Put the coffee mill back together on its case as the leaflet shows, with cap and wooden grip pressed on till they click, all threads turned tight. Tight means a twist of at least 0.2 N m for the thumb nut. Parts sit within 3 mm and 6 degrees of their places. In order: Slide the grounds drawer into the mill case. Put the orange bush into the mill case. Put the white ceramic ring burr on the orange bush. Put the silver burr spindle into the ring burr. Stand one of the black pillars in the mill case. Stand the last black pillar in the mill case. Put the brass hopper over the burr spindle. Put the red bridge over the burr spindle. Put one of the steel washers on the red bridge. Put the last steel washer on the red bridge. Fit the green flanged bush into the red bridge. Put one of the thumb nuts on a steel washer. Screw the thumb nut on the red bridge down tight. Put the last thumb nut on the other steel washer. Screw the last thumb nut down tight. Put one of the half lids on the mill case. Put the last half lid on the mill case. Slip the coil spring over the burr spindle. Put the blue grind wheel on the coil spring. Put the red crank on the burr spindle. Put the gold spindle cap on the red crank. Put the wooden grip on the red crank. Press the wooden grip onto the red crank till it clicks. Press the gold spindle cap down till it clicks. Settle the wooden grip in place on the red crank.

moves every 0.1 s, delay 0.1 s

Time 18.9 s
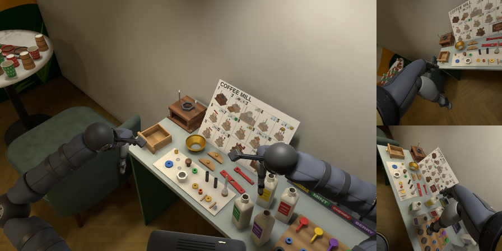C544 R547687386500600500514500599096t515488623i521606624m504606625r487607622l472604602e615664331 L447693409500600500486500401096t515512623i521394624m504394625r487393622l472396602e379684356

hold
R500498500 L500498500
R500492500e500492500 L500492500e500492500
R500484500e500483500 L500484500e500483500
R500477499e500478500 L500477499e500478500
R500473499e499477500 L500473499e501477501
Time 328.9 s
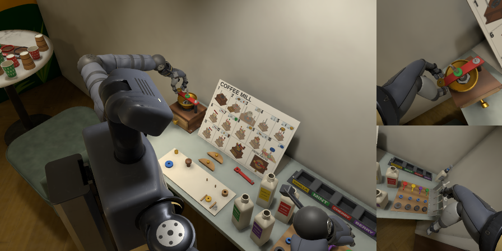C544 R582701342500600500591500541096t515488623i521606624m504606625r487607622l472604602e531672258 L483744562500600500427500432030t518476624i525432624m507429625r490459559l479460554e401672503

Li499500501l501502503
Lt499499500i500502500r500501505l501501503
Lr500500502
Lr500500502l500500501
Ll500500501
hold
Ll500499501
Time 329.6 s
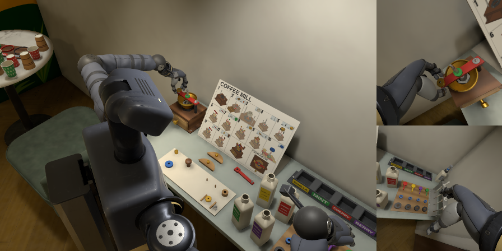C544 R582701342500600500591500541096t515488623i521606624m504606625r487607622l472604602e531672258 L483744562500600500427500432031t515476624i524430625m506430625r490460566l479462559e401672503

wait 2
Lt500496500i500505500m500505500
hold
Lt500496500i500505500m500505500
Lt500496500i500505500m500505500
Li500505500m500505500
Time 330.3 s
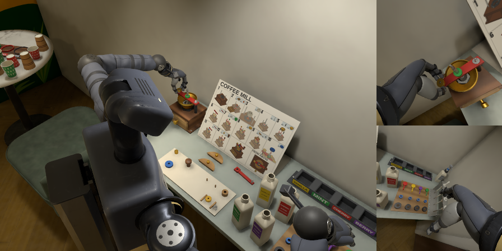C544 R582701342500600500591500541096t515488623i521606624m504606625r487607622l472604602e531672258 L483744562500600500427500432023t515473624i524435625m506435626r490460566l479461560e401672503

Lt500501500i500501500m500501499
Lt501486496i499506498m500507497r500500499l500500499
Lt503473490i498512495m500513494r500500497l500500497
L500500500500502500500t504465485i497517493m499517492l501500497
L500500500500509500500r500500497
L500499500500516500500t502474490i498512496m499514494r500500497l501499498
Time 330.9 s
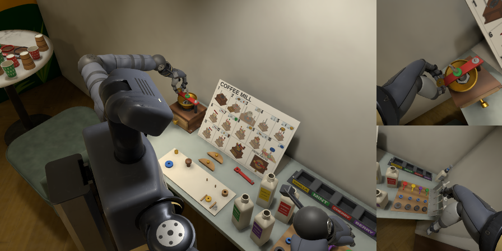C544 R582701342500600500591500541096t515488623i521606624m504606625r487607622l472604602e531672258 L483745561500600500425500434016t516469624i524439625m505437625r490460563l479461557e401672503

L499499501500519500500t501474490m501515494l501500498
L500500501500520500500t501471488i497514495m501516493r500500497l500500498
L500500500500520500500t498474490i497513496m500514494r500500497l500500498
L500500500500520500500t497471487i497515494m499515493l500500498
L500500500500520500500t496468485i497517493m500516492r499499497l500499498
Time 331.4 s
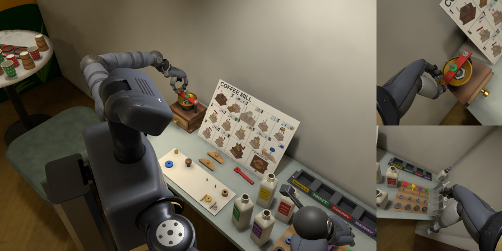C544 R582701342500600500591500541096t515488623i521606624m504606625r487607622l472604602e531672258 L483744562500600499407500464016t521469624i524438625m505438625r491460559l479460554e403673504

L500500500500521500500t495468485i497518493l500499498
L500500499500521500500m500514493
L500500498500519500500t493468486r500499499l500499499
L500499498500511500500
Lt491468486r500498499
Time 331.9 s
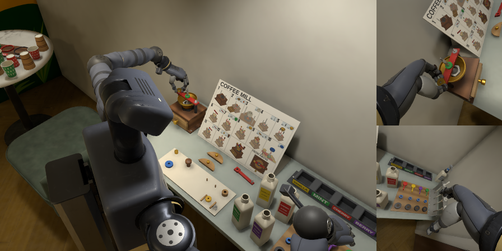C544 R582701342500600500591500541096t515488623i521606624m504606625r487607622l472604602e531672258 L483745562500600499400500497015t523468623i523437625m505440624r490459556l478459551e409675507

hold
L500500499500501500500t490469486
hold
Lt489469485
Lt492477491i498513496m501510496
Lt497493498i500504499m501503499
Lt500501500i500499500m500499500
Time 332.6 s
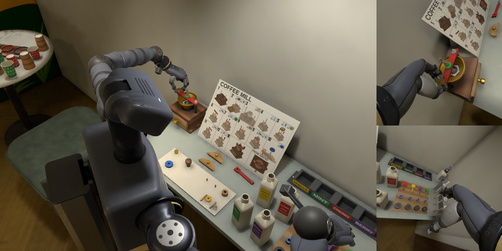C544 R582701342500600500591500541096t515488623i521606624m504606625r487607622l472604602e531672258 L483745562500600499400500498015t522468624i523437625m504440625r490457556l478458551e410675507

Lt500502500i500498500m500498500
Lt499503500i499497500m500497500
Lt499504500i500496500m500496500
Li500497500
hold
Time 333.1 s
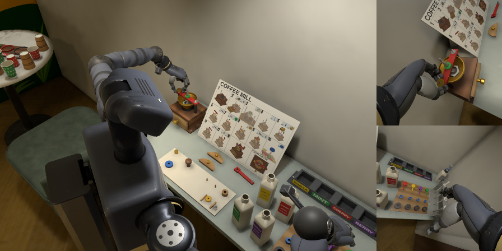C544 R582701342500600500591500541096t515488623i521606624m504606625r487607622l472604602e531672258 L483744562500600499400500499024t523473624i523432626m504435625r490457556l478458551e410675507

Lt496501500m501498500r500500503l500501501
Lt495501500r500501504l501502505
L500499500t494501501m501498501r500502507l500501504
Lr500501504l500501503
Lm501499500r500499503l500500502
Lr500500502
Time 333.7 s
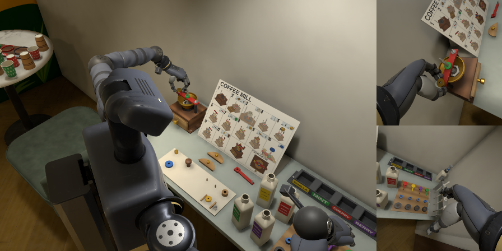C544 R582701342500600500591500541096t515488623i521606624m504606625r487607622l472604602e531672258 L483744562500600499400500499028t516475625i523432626m505432626r490459562l478460555e410675507

Lt499500500l500500502
Lr500500502
L499500500r500500502l500500502
hold
Lr500501501l501500501
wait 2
L500499500l500501501
L500497500
L500491500
L500485500
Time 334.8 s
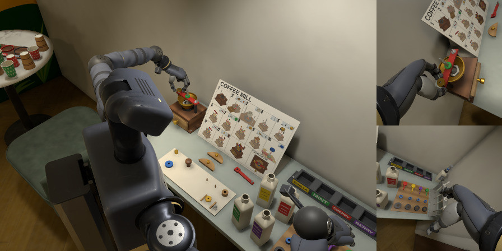C544 R582701342500600500591500541096t515488623i521606624m504606625r487607622l472604602e531672258 L483744562500600499400500499028t515475625i523432626m506432625r490460566l478461560e409675507

L500480500
L500477500
L500479500
L500485500
L500492500
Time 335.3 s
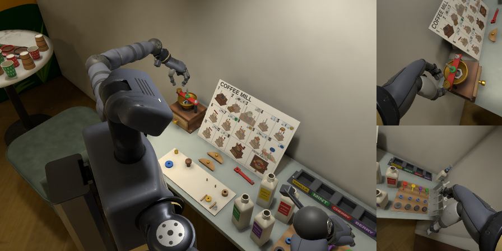C544 R582701342500600500591500541096t515488623i521606624m504606625r487607622l472604602e531672258 L483734562500600499400500499028t515475625i523432626m506432625r490460566l478461560e407674506

hold
L500499500
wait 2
L500499499
L501493497500502500500t500504500i500496500m500496500
L502488492501504500500
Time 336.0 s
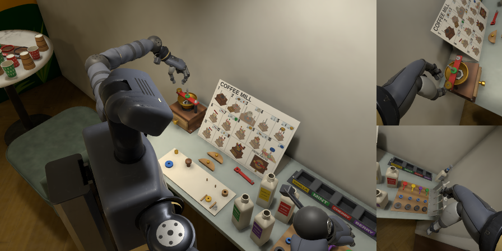C544 R582701342500600500591500541096t515488623i521606624m504606625r487607622l472604602e531672258 L483732562500600499400500499028t515475625i523432626m506432625r490460566l478461560e407674506

L505487479501509500500
L508490464500516500500
L510497454499521500500
L511503448499523501500
L512507446500524500500
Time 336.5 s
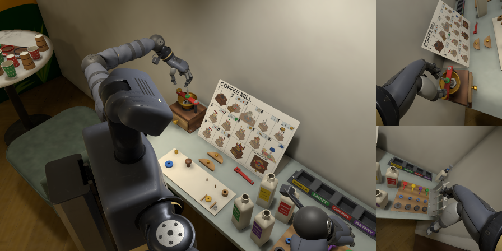C544 R582701342500600500591500541096t515488623i521606624m504606625r487607622l472604602e531672258 L486727548500600500402500521036t515479625i523428626m506428625r490460566l478461560e404673505

L512509446500524500500
L512511447499524500500
L513512447499524500500
L512513447499524500500
L512514447499524500500
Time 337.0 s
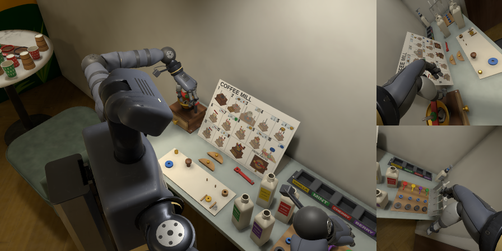C544 R582701342500600500591500541096t515488623i521606624m504606625r487607622l472604602e531672258 L493732519500600500421500561036t515479625i523428626m506428625r490460566l478461560e405673505

L512515447499524500500
L512515447500524500500
L512515448500524500500e526505509
L512515448499523500500e530505510
L512515448499523500500e535506509
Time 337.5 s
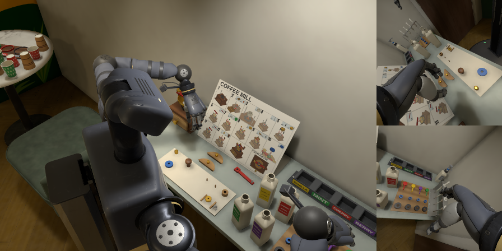C544 R582701342500600500591500541096t515488623i521606624m504606625r487607622l472604602e531671258 L499740491499600500455499589036t515479625i523428626m506428625r490460566l478461560e415676509

L512516448500523500500e540509508
L512516448500523499500e543509506
L512516448500523499500
L511517449499523500500
L511519449499523500500
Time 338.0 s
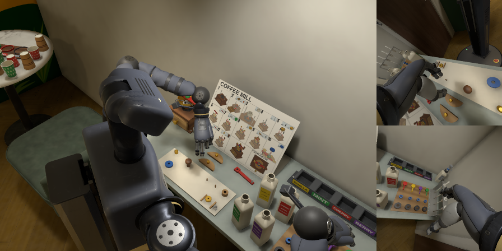C544 R582701342500600500591500541096t515488623i521606624m504606625r487607622l472604602e531672258 L506748463500600501497499600036t515479625i523428626m506428625r490460566l478461560e438680513

L512520449500523500500
L511520450500523500500e559516485
L510520455500521500500e554516481
L509520461500517499500e546515479
L506521471499513500500e534513482
